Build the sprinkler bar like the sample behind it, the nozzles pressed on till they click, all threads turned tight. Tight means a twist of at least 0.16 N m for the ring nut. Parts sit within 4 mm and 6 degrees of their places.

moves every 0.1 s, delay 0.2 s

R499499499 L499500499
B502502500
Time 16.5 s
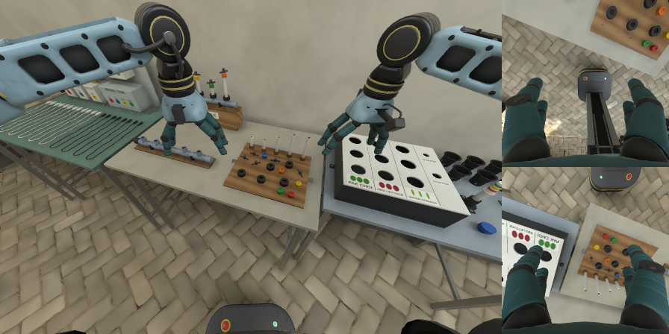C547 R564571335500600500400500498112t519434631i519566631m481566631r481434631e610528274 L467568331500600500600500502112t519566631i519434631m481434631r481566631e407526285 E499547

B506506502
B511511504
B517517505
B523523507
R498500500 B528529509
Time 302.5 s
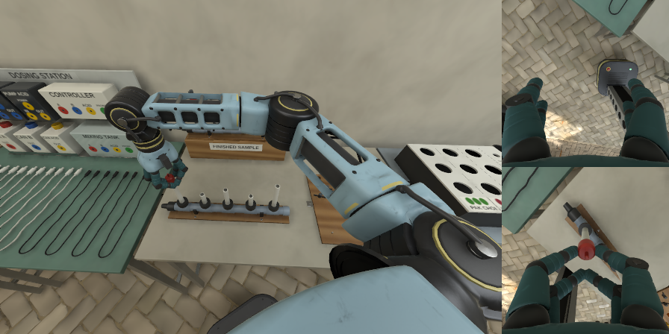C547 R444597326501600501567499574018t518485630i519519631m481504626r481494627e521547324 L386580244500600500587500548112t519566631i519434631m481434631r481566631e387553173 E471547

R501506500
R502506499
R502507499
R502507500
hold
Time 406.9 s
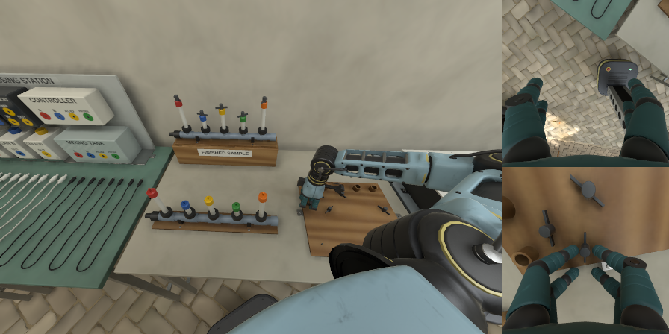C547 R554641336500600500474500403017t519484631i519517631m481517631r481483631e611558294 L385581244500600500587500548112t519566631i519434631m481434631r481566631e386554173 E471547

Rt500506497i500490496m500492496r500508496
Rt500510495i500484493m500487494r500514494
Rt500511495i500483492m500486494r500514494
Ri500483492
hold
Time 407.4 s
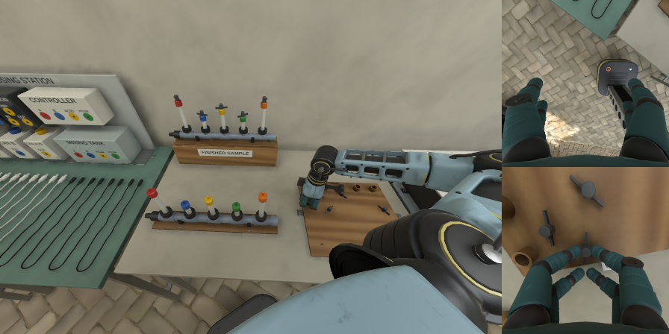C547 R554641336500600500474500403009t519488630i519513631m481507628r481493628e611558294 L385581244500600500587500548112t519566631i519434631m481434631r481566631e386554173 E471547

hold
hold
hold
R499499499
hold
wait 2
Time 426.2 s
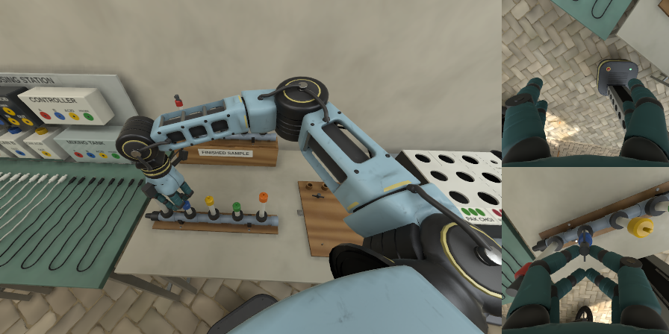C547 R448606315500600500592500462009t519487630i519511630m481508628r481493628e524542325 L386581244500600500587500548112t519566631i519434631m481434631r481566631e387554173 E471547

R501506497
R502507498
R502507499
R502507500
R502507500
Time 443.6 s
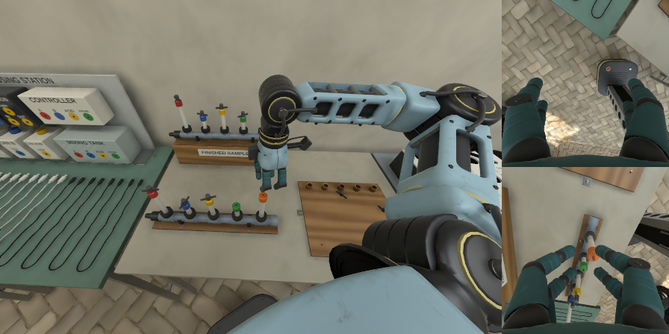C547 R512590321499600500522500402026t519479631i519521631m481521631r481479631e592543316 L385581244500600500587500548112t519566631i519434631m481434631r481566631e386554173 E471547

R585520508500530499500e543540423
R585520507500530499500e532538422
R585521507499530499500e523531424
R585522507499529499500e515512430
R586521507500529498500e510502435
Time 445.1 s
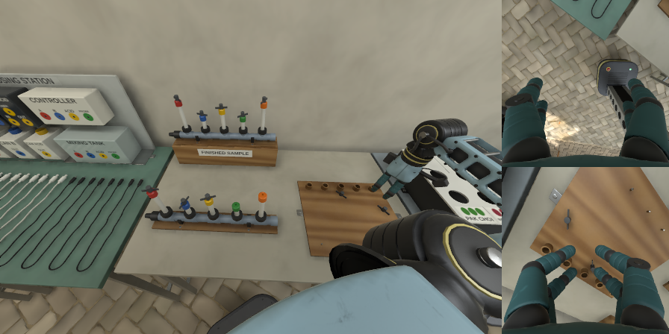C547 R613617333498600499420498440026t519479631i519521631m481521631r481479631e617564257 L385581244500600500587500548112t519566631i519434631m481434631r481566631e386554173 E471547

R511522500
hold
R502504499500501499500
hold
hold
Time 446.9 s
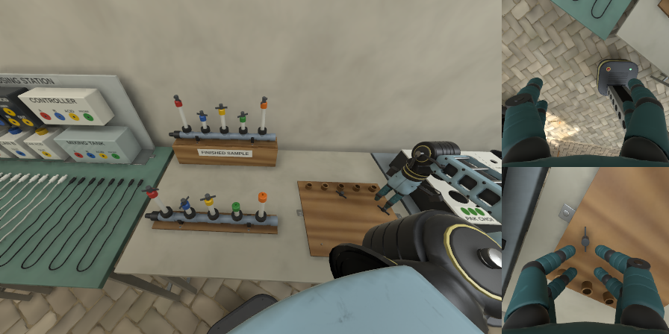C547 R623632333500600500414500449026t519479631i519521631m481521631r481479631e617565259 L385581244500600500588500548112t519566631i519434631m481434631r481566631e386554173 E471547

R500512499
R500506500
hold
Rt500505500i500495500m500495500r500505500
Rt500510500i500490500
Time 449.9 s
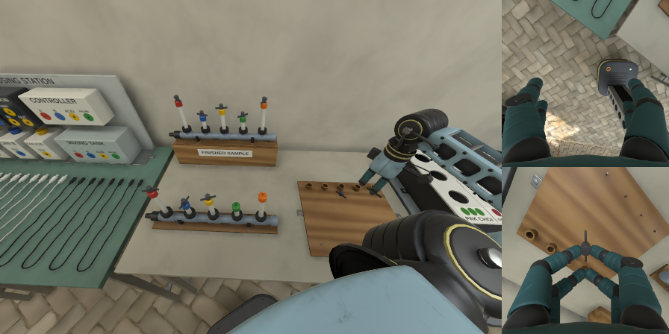C547 R592608331501600501422501437008t519489630i519513631m481506628r481494628e618563260 L385581244500600500588500548112t519566631i519434631m481434631r481566631e386554173 E471547

R415476489499488501500e492488561
R415476490499488501500
R415476490499488501500
R415476490500488502500
R414477489500488502500
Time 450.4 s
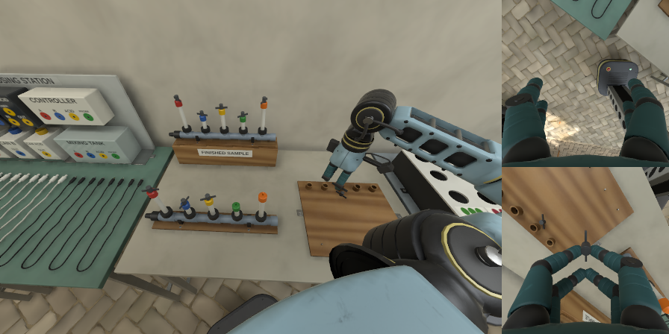C547 R562598328501600501432501427008t519489630i519513631m481506628r481494628e616557280 L385581244500600500588500548112t519566631i519434631m481434631r481566631e386554173 E471547

R414480489499488502500
R413483489499488501500e434472570
R412488489499489501500i500482492m500491495r500509495e427473562
R413494489500490501500e421476552
R415507488500491501500e420484542
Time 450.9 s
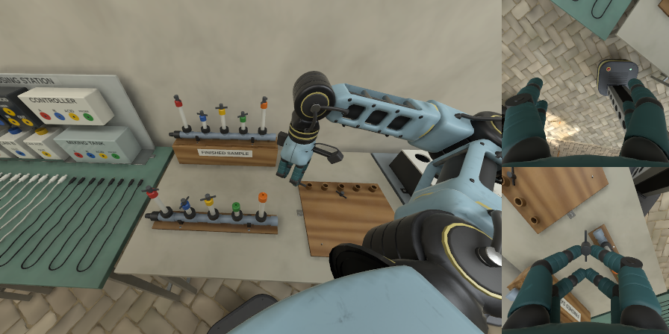C547 R525589324501600500446500416008t519489630i519513631m481506628r481494628e599549311 L385581244500600500588500548112t519566631i519434631m481434631r481566631e386554173 E471547

R419520489500491501500e422494533
R433536491500493502500e435502522
R450546493500495502500e451515515
R470545495e472521509
R485537497
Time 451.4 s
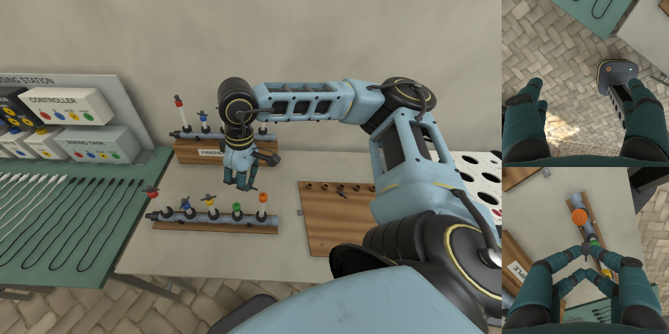C547 R493593321502600500457500410007t519489630i519513631m481506628r481494628e569542328 L385581244500600500587500548112t519566631i519434631m481434631r481566631e387554173 E471547

R494524498
hold
Rt500508496i500485493m500493497r500507497
Rt500505498i500490496m500499499r500501499
Rt500504498i500492497m500500501r500500501
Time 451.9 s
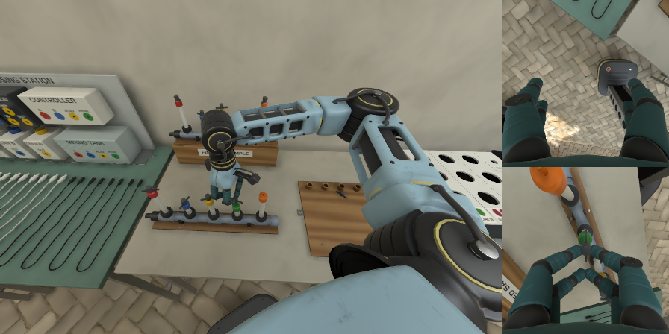C547 R485606320500600500459500409007t519489630i519513631m481506628r481494628e561548330 L385581244500600500588500548112t519566631i519434631m481434631r481566631e387554173 E471547

R502500499500499500500
Rm500499500r500501500
hold
R501500500
R501502500500500501500
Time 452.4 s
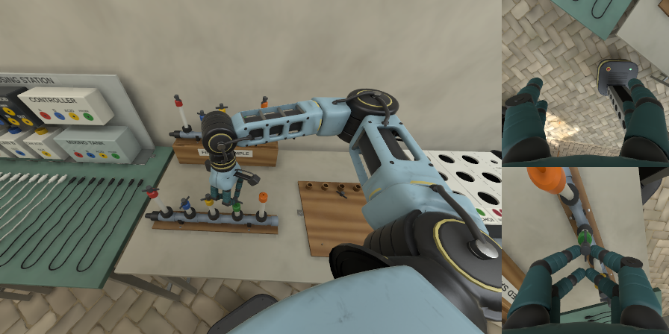C547 R485606320500600500459500409009t519488630i519513631m481507629r481493629e561548330 L385581244500600500587500548112t519566631i519434631m481434631r481566631e387554173 E471547

R501504500
R501506500501500502500
R501507500
R501508500
R501507500
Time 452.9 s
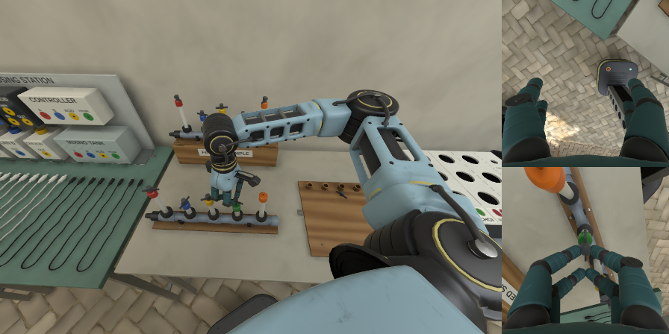C547 R485608320499600500460500409009t519488630i519513631m481507629r481493629e561549330 L385581244500600500588500548112t519566631i519434631m481434631r481566631e387554173 E471547

R501507500
R501507500
R501508499
R501508499
R501507499
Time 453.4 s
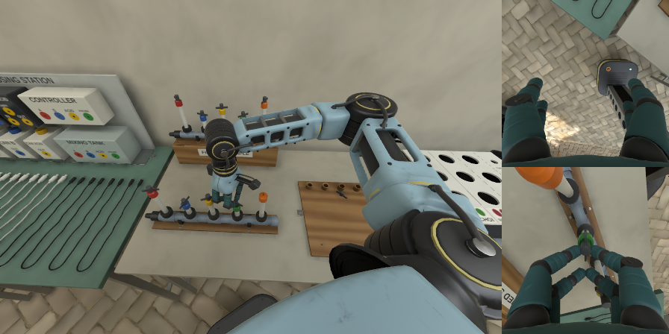C547 R485611320498600501460500408009t519488630i519513631m481507629r481493629e562550330 L385581244500600500587500548112t519566631i519434631m481434631r481566631e387554173 E471547

hold
R501499500i500491497m500498499r500502499
R501499500t500506498m500497498r500503498
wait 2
Ri500490496
hold
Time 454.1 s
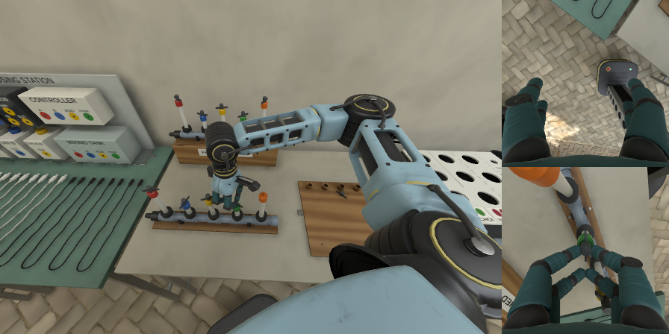C547 R485612320499600501460500408008t519488630i519513631m481507628r481493628e561551330 L385581244500600500587500548112t519566631i519434631m481434631r481566631e387554173 E471547

Rt500504499i500492497m500498499r500502499
Rt500502500i500497499m500499500r500501500
Rt500499500i500501500m500501500r500499500
Rt500497499i500503500m500503500r500497500
Rt500495499i500505500m500505500r500495500
Rt500492500i500507500m500509501r500491501
Rt500494501m500510502r500490502
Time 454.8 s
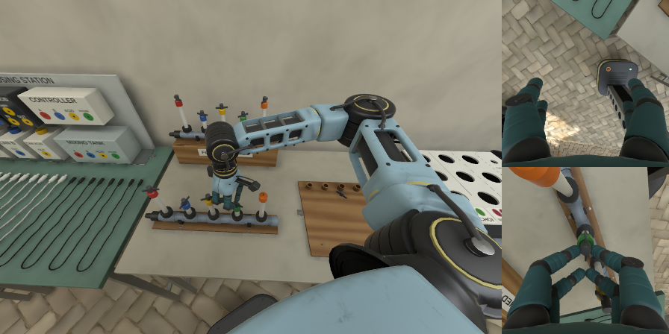C547 R485612320499600501460500408011t519487631i519514631m481508629r481492629e561551330 L385581244500600500587500548112t519566631i519434631m481434631r481566631e387554173 E471547

Rm500508502r500492502
Rm500505502r500495502
Rm500503501r500497501
hold
hold
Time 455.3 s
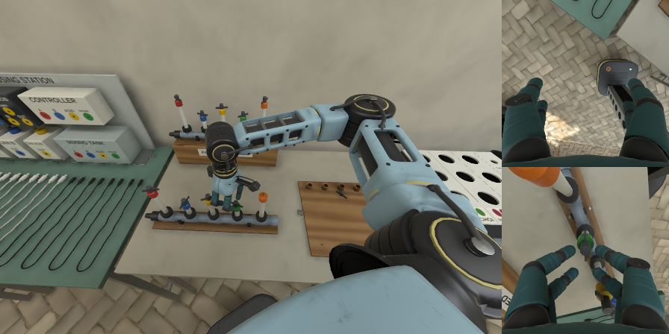C547 R485612320498600501460500408026t519479631i519521631m481520631r481480631e561551330 L385581244500600500587500548112t519566631i519434631m481434631r481566631e387554173 E471547

Rm500501500r500499500
hold
R502499499
R503499499
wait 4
R501493500
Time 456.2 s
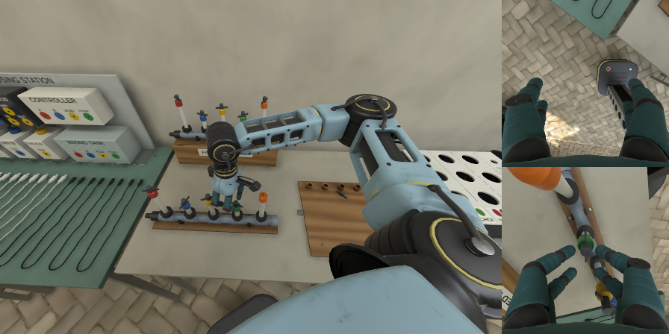C547 R485612320498600501460500408026t519479631i519521631m481521631r481479631e562551330 L385581244500600500587500548112t519566631i519434631m481434631r481566631e387554173 E471547

R503485500
R512470505500495500500
R524461513500488500500
R540466526500479500500
R553479538500472500500
R561495546500466499500
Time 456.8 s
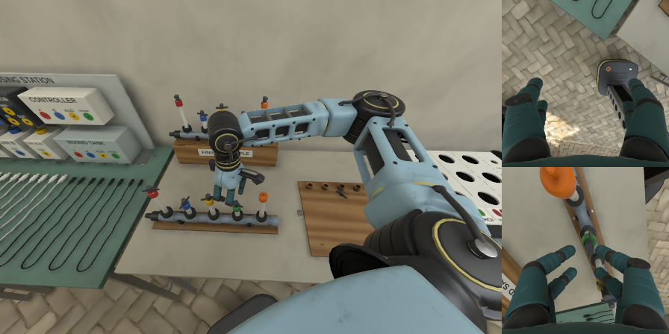C547 R488605321498600501464500407026t519479631i519521631m481521631r481479631e565549329 L385581244500600500587500548112t519566631i519434631m481434631r481566631e387554173 E471547

R565506551500461499500
R566513551500458499500
R568517549500455499500
R571519544501452499500
R574520537501449499500
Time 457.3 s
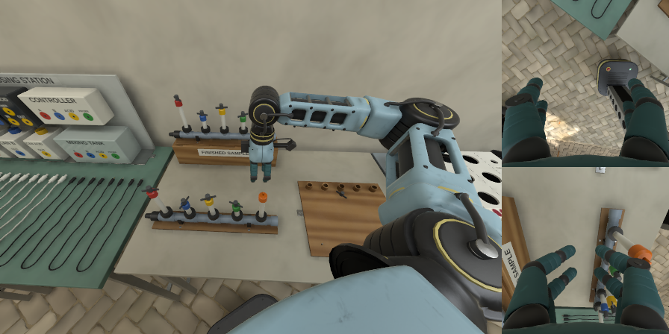C547 R510601339498600499508499400026t519479631i519521631m481521631r481479631e585550322 L385581244500600500587500548112t519566631i519434631m481434631r481566631e386554173 E471547

R578521527502447499500
R581521517502446499500
R582520504502446499500
R582520494501448499500
R581519485501451499500e534503444 Le500498501
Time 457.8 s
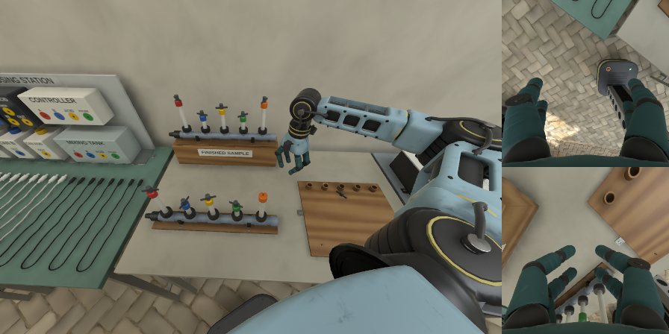C547 R538609353499600499570500428026t519479631i519521631m481521631r481479631e601553308 L385581244500600500587500548112t519566631i519434631m481434631r481566631e386554173 E471547

R580519479501454499500
R579519476501457499500
R576521475500460499500
R570524478500464499500
R560527483500469499500e508500463 Le501500500
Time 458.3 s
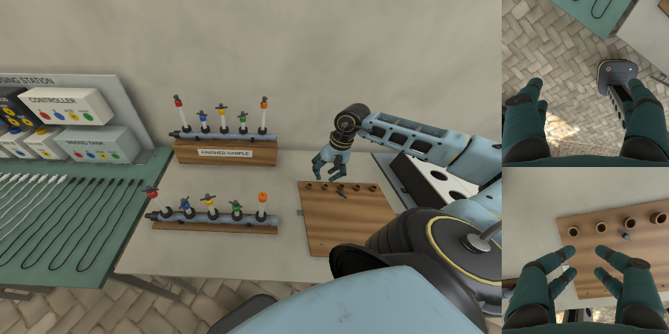C547 R570617348499600500599501487026t519479631i519521631m481521631r481479631e614554286 L385581244500600500587500548112t519566631i519434631m481434631r481566631e386554173 E471547

R543528488500478499500
R527525494500486500500
R514518497
hold
hold
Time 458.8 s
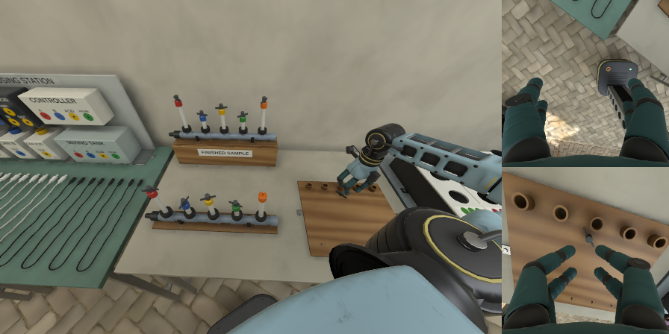C547 R592627342500600500597500525026t519479631i519521631m481521631r481479631e618554273 L385581244500600500588500548112t519566631i519434631m481434631r481566631e386553173 E471547

hold
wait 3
R499499499
hold
R499499499
hold
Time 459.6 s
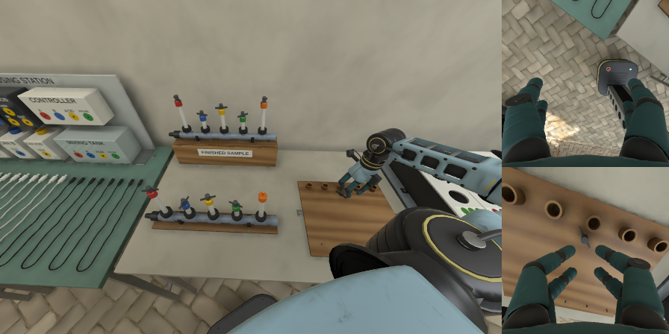C547 R593630342500600499596500528026t519479631i519521631m481521631r481479631e618554273 L385581244500600500587500548112t519566631i519434631m481434631r481566631e386553173 E471547

hold
R500506500
R500513500
R500523499
R500528499501500499500
R500527499
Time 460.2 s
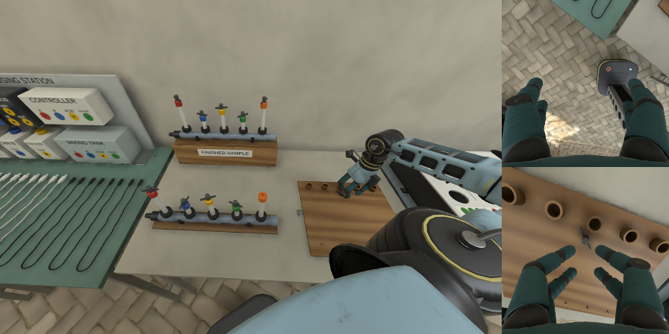C547 R593631342500600500596500528026t519479631i519521631m481521631r481479631e618554274 L385581244500600500588500548112t519566631i519434631m481434631r481566631e386553173 E471547

R500521499
R500513499
hold
hold
Rt500505500i500494500m500495500r500505500
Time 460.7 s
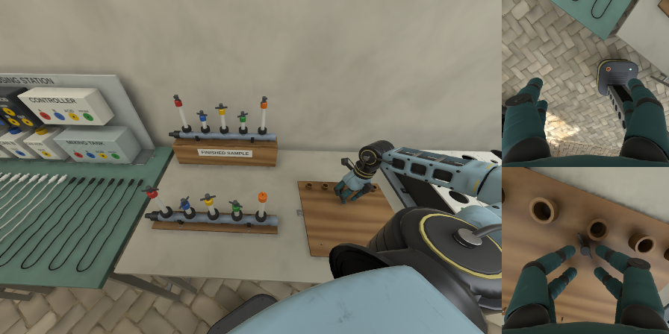C547 R593641342501600500596499528026t519479631i519521631m481521631r481479631e617554277 L385581244500600500587500548112t519566631i519434631m481434631r481566631e386553173 E471547

Rt500510500i500490500
Rt500504500i500495500m500495500r500505500
Rt500505500i500495500m500495500r500505500
Ri500496500m500495500r500505500
Rt500502499i500497499m500498499r500502499
